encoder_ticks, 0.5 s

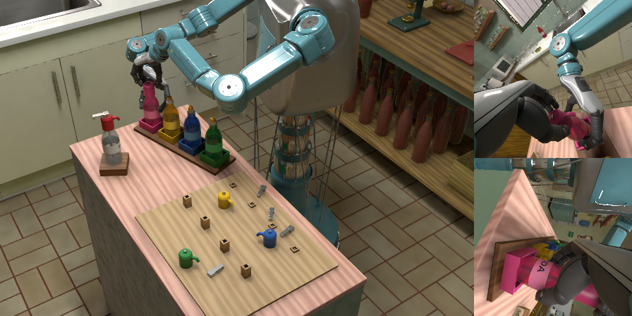R joints 55 8 -45 50 101 -81 -154, 521 22 970, 35 74 -58, -90 44 1, 51, tips 15 9 124, 21 75 126, 4 74 125. L joints 69 21 -63 95 51 -74 26, 525 18 1064, 0 0 -100, -78 62 0, 39, tips 19 -17 124, 23 -71 126, 6 -72 125. Torso joints 397. Base. Camera 602 1689 2098, -17 -75 -63, -98 22 0
2676,2144,1537,2612,3196,1123,298,51,15,9,124,21,75,126,4,74,125,2830,2288,1328,3125,2631,1205,2342,39,19,-17,124,23,-71,126,6,-72,125,397,0,0,2048

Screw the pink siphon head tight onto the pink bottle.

2655,2193,1547,2707,3199,1116,339,71,15,2,124,21,88,125,4,87,125,2901,2274,1368,3126,2686,1131,2342,53,15,-13,124,23,-80,126,7,-81,125,397,0,0,2048
